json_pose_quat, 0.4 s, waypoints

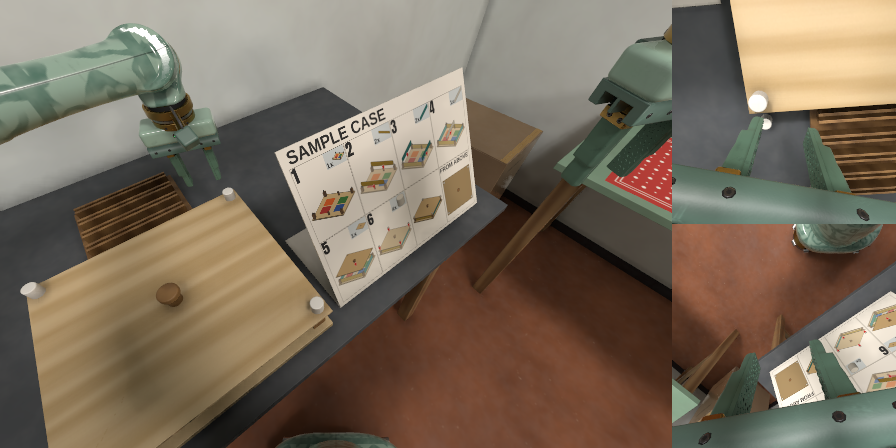R 404 -291 306, -1 -1 -100, -24 97 -1, 52. L 580 260 135, -1 0 -100, -36 93 0, 42. Base. Head 0 52. Camera 161 0 517, 62 0 -79, 0 -100 0
{"right": {"position": [0.404, -0.291, 0.306], "rotation": [0.004, 0.119, -0.993, 0.003], "gripper": 0.052}, "left": {"position": [0.580, 0.260, 0.135], "rotation": [0.005, 0.184, -0.983, 0.001], "gripper": 0.042}, "base": [0.000, 0.000, 0.000], "head": [-0.001, 0.906]}

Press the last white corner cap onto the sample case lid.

{"left": {"position": [0.633, 0.257, 0.101], "rotation": [0.000, 0.241, -0.970, -0.002]}}
